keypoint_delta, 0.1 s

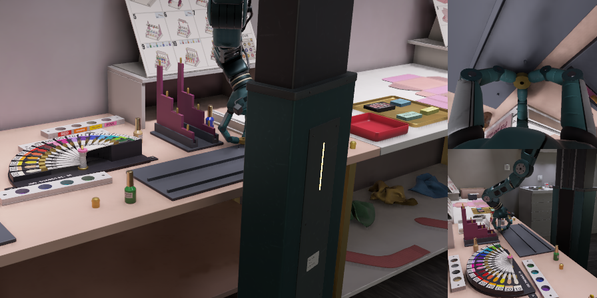R 72 554 1619, -1 100 -1, -72 0 69, 23, tips 0 -20 135, 17 10 135, -17 10 136. Base. Camera 564, 1 33 94, 100 -4 0

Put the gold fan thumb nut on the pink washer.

R500499500489500510511500490t500505497i492495495m508495495
